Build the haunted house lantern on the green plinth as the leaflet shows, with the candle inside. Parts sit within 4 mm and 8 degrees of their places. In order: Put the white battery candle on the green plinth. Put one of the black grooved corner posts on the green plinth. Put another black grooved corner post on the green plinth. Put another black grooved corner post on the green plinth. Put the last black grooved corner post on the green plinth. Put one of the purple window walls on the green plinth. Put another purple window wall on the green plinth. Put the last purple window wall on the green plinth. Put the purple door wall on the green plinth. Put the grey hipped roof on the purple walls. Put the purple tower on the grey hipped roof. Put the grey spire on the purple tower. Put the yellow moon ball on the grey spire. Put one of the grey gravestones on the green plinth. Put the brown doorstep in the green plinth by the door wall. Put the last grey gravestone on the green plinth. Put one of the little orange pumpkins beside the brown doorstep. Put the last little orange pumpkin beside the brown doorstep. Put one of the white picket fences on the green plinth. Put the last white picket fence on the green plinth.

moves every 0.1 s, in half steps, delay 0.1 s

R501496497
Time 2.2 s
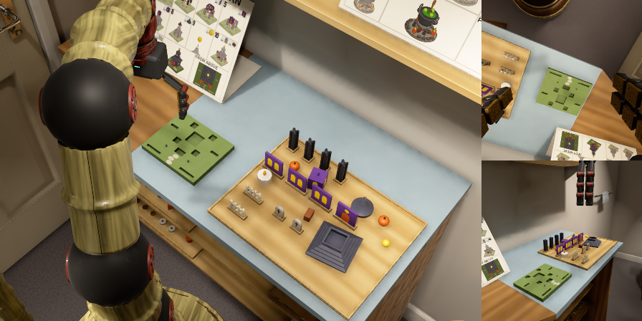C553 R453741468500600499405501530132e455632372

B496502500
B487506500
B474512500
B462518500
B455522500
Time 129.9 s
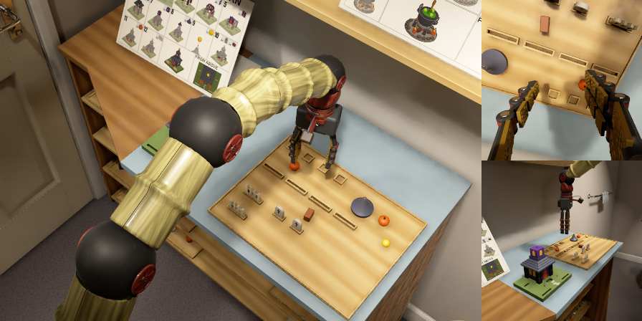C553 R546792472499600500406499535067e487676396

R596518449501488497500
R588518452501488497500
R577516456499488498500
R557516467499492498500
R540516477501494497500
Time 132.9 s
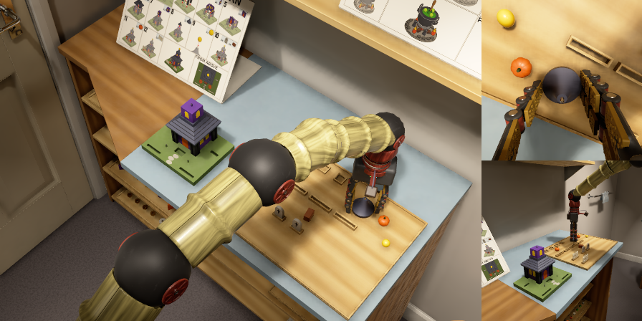C553 R575817456499600499402499522054e507697394

hold
hold
R494496499
hold
R494496499
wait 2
R489484502
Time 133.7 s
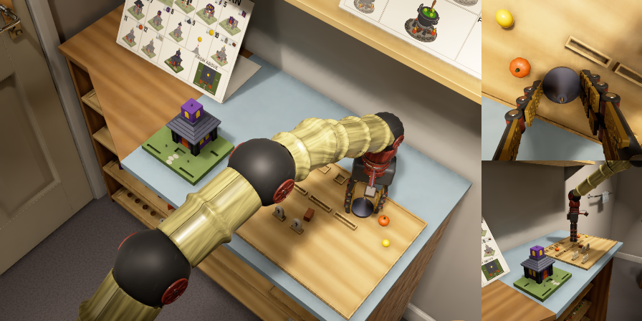C553 R575817456499600499402499522053e506696394

R481472507502502499500
R461460517502504499500
R441458526500508500500
R422458537498510501500
R410460545498512501500
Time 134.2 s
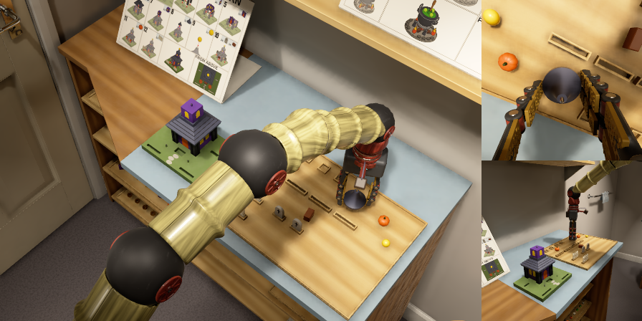C553 R568811459500600500403500525053e501690394

R402460547499512503500
R402458547501512502500
R404458546501512502500
R404458546500514500500
R404458546500514500500
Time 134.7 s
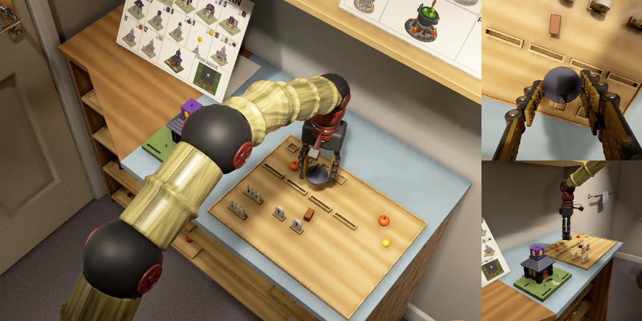C553 R547802471500600500406500534053e488680399

R404460546501512502500
R404460546499512503500
R404458546499512503500
R404460546501512502500
R404460546501514502500
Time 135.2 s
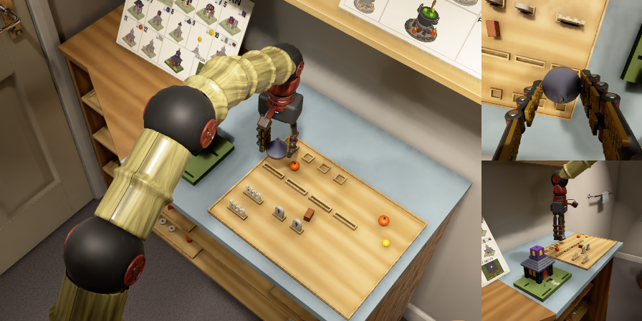C553 R521792485500600499411500546053e475674403

R404458546500514500500
R404458546500512500500
R405460544501512502500
R406460545501512502500
R407460544501512502500
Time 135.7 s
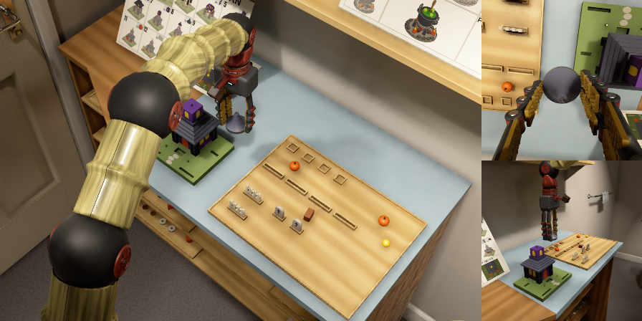C553 R496782498500600499417501556053e462671407

R409464543499512503500
R419472540501512502500
R433480533501510502500
R452496521501506502500
R470504512501504502500
